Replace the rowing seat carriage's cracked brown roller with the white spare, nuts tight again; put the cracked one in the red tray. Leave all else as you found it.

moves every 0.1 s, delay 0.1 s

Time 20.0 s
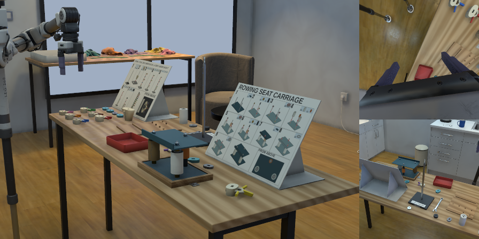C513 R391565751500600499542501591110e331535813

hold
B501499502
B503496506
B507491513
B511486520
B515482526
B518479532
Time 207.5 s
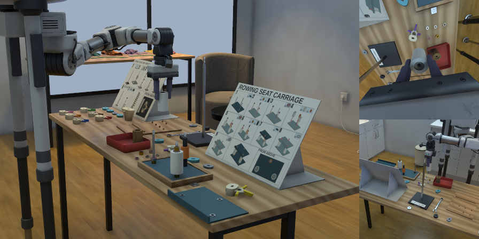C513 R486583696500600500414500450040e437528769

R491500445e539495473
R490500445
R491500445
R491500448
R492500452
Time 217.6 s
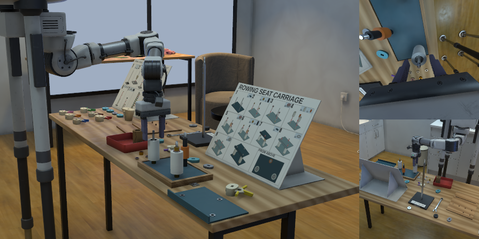C513 R481606649500600500413500450052e470534737

R497471532
R496483544500500500491
R496493550
R495500552500500501488
R495502551
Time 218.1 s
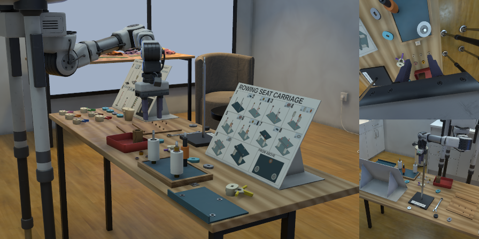C513 R479595669501600499413500450038e456528753

R495508549501500500495
R495518545501500500500
R497530536
R498541523
R499547512500500500500e496527505
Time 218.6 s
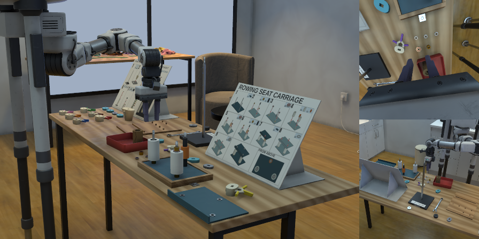C513 R477607693500600500413500450033e435535771

R499549504
R500542500
R500531499
R500519499
hold
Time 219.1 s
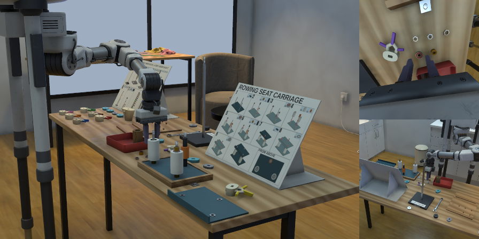C513 R476626694500600500413500450033e436545771

R500502500
hold
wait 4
R500508500
R499516501
R499517501
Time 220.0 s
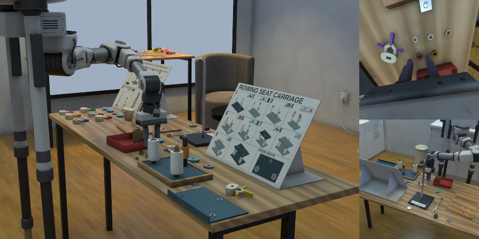C513 R476628694500600500413500450033e437547771

R500513500
R500507500
hold
hold
R500500500500500500484
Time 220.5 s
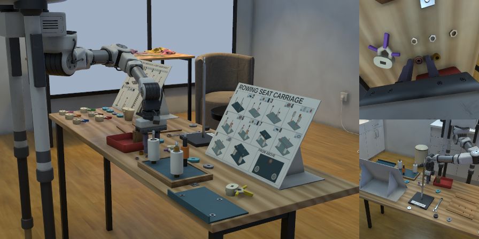C513 R476634694500600500413500450033e437550771

hold
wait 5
R500500500500500500495
hold
hold
R500487500
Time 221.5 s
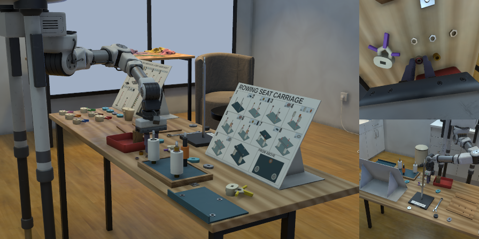C513 R476634694500600500413500450021e437550771

R500472500
R500458501
R500451500
R500447500e493473501
R501447497e496476499
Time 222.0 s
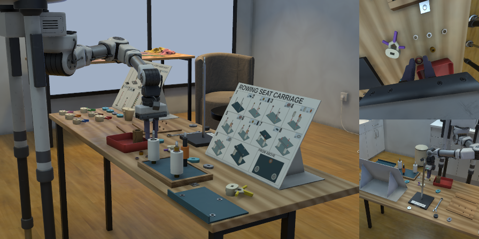C513 R476615694501600500413501450021e434538772

R502450487
R503456475
R504470461
R504483452
R504493447
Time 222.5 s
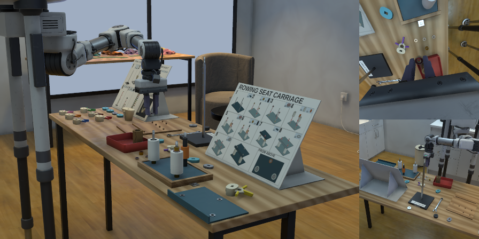C513 R477594684500600500413500450021e441529766

R505498446
R505500446
R505500450500500500500
R504500460
R502500472
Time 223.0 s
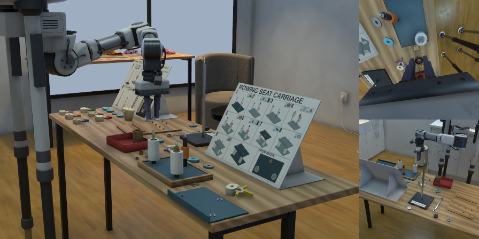C513 R480592654500600500413500450021e466525740

R501500486
hold
hold
hold
hold
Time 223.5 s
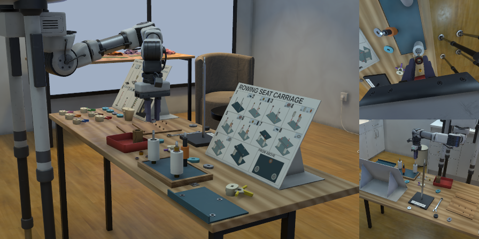C513 R480592649500600500413500450021e468525737

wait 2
R500508500
R500516500
R500517500
R500513500
R499509500
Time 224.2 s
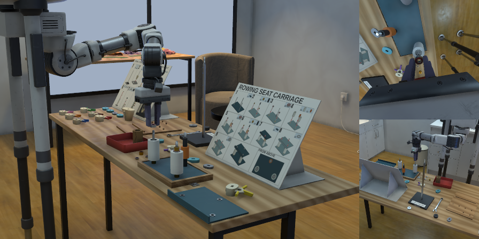C513 R480597649500600500413500450021e468527737

R500507500
R500504500
hold
hold
R500502501
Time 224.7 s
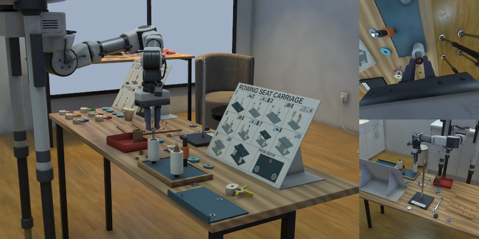C513 R480600649500600500413500450021e469529737

hold
R499502501
R499502500
hold
R500502499
R501502499
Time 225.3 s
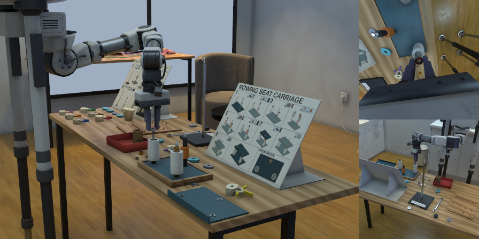C513 R480600649500600500413500450021e469528737

R501502500
R501502501
R501502502
R500502502
hold
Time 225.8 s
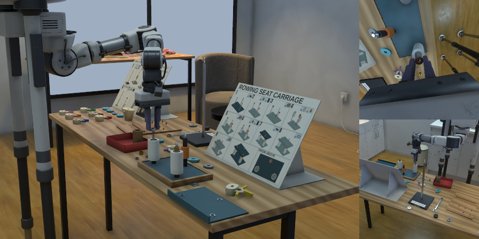C513 R480600649500600500413500450021e469529737

R499502501
hold
R500502500
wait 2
R499502501
R499502502
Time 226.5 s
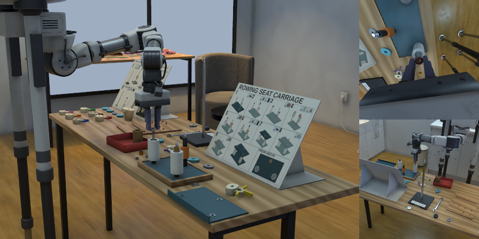C513 R480600649500600500413500450021e469529737

R498502501
R498502500
R499501498
hold
R501501499
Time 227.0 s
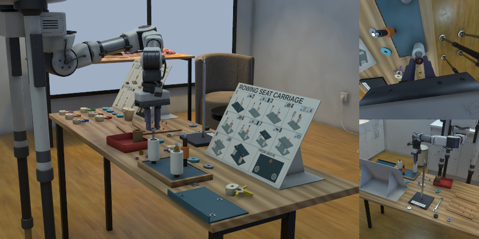C513 R480600649500600500414501450021e469528737

hold
R501501501
R500501502
R499501502
R498500501
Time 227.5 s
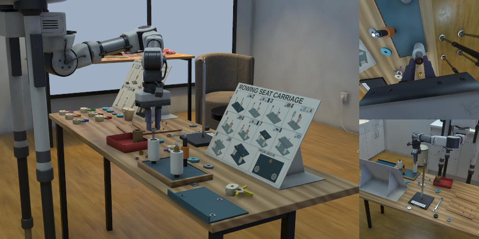C513 R481600649500600500413500450021e469529737

R498500499
hold
R499499499
hold
hold
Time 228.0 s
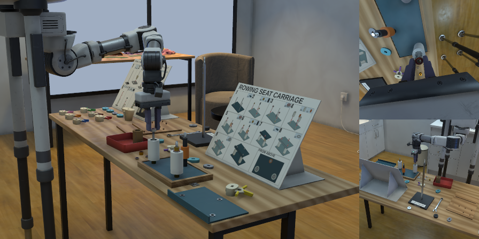C513 R481600649500600500413500450021e469529737

R499500500
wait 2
R499509499
R500517499
R500519499
R499515499
R499508500
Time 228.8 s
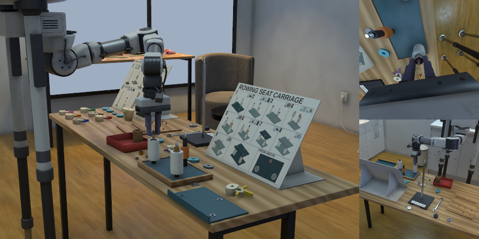C513 R481606649500600500413500450021e470531736

R498503500
hold
R498501499
R499501498
hold
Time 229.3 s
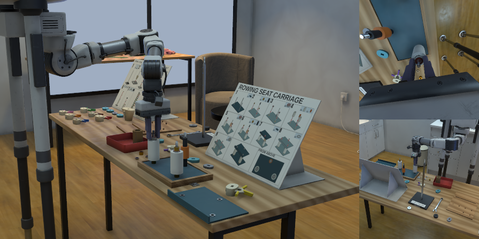C513 R481608649501600500414501450021e470532737

R500501498
hold
R500501500
hold
R499501500
hold
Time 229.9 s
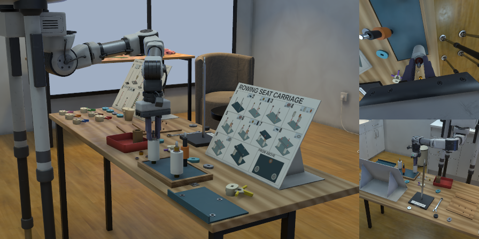C513 R481608649500600500413500450021e470532736

R499501500
R499502499500500500512
hold
hold
hold
hold
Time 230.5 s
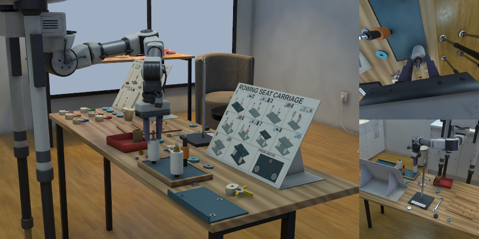C513 R480609649500600500413500450033e470533736

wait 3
R501488500
R500475502
R496466512e488486515
R491468524500500500497
R488479538
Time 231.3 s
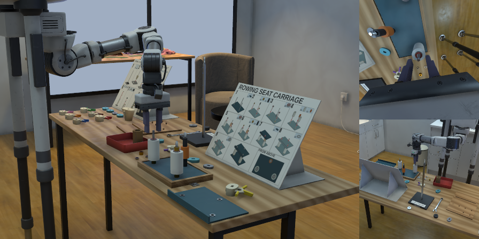C513 R480600650500600500413500450033e468529739

R485493546
R483500549
R483503549
R484510547
R485521542
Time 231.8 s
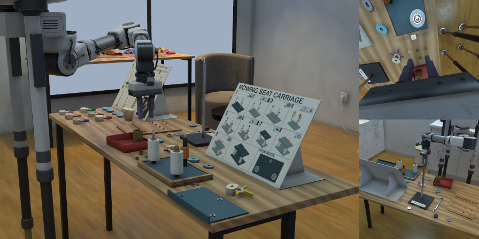C513 R471596676501600500413501450030e444527764

R489534531500500501497
R493544519
R496548508e500528504
R498547502
R500538500
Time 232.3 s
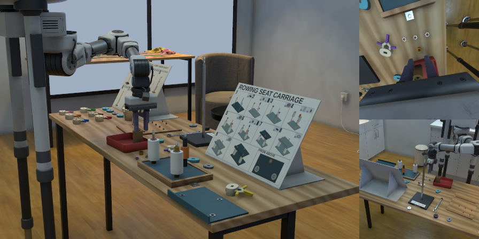C513 R467614688500600500413500450027e437536771

R500526499
R500513499
R500504500
hold
hold
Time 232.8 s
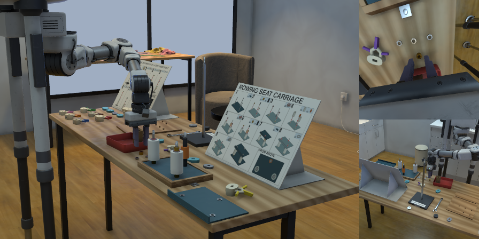C513 R467626688500600500413500450027e439543770

hold
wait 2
R500510500
R499519500
R499520500
R499515500
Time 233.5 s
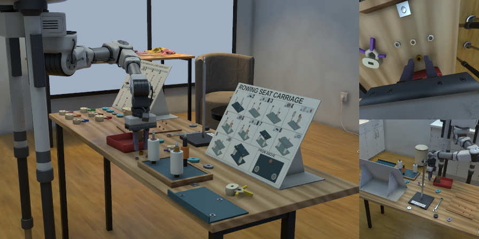C513 R467631688500600500413500450027e439546770

R500508500
hold
hold
R500500500499500500481
hold
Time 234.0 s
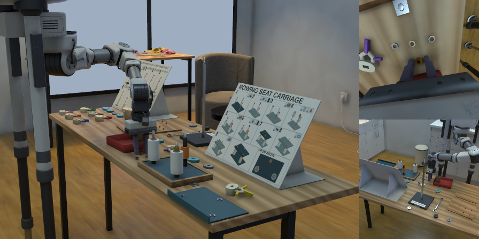C513 R467634688500600500413500450027e440548769

hold
hold
hold
hold
hold
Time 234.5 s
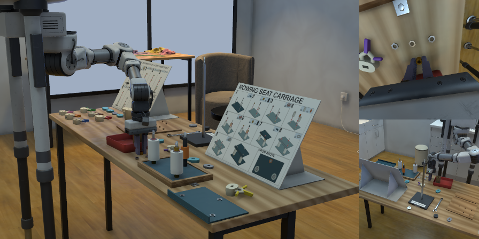C513 R467634688500600500413500450015e439548770

hold
R500488500
R500474501
R500461501
R500454501501500500500
R501450500
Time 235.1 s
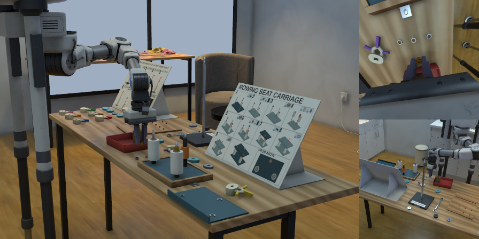C513 R467622688500600499413500450015e438542770

R501449497
R504452490
R507457481
R512468468e531486477
R515480458e542492469
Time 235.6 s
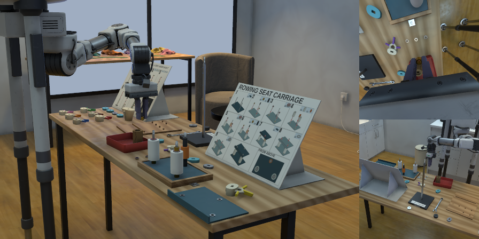C513 R469597682500600500413500450015e438528768

R517491452
R517497451
R517500452
R516501455
R512500465
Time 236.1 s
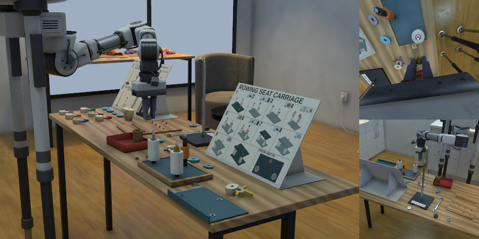C513 R477593658500600500413500450015e460525748

R508500476
R504500488
hold
hold
hold
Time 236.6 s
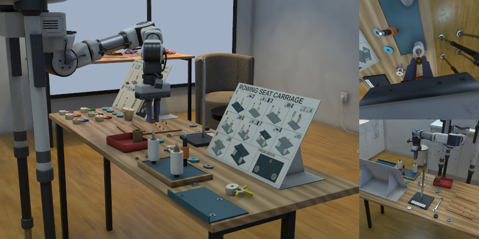C513 R480593649500600500413500450015e468525737

hold
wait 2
R500507500
R500514499
R500515499
R500511500
